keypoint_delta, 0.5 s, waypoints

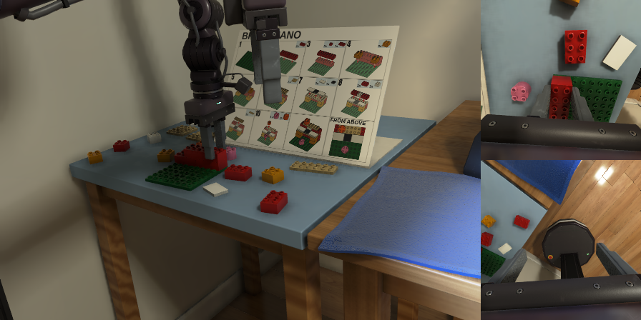R 23 118 587, 0 100 0, 6 0 -100, 110. L -84 323 932, 0 100 0, -57 0 -82, 30. Base. Camera 1129, -3 35 94, 100 9 0

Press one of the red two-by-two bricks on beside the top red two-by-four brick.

R501500500 L499509500517499525483500475 B500500500
